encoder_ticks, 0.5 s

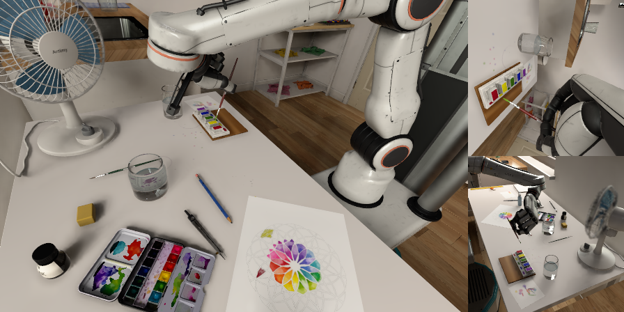R joints 18 15 93 -100 127 0, 376 -315 168, -84 -7 -53, 13 -99 -7, 0, tips 24 56 155, 27 77 156, 9 64 89, -15 61 80, -31 57 75. Torso joints 241. Base. Camera 686 247 436, -41 -66 -63, -87 48 7
2257,2214,3106,906,3490,2045,0,24,56,155,27,77,156,9,64,89,-15,61,80,-31,57,75,241,0,0,2048

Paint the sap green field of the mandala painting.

2093,2058,3238,1018,3419,2180,0,26,61,152,28,72,153,9,64,89,-14,61,80,-31,56,75,241,0,0,2048
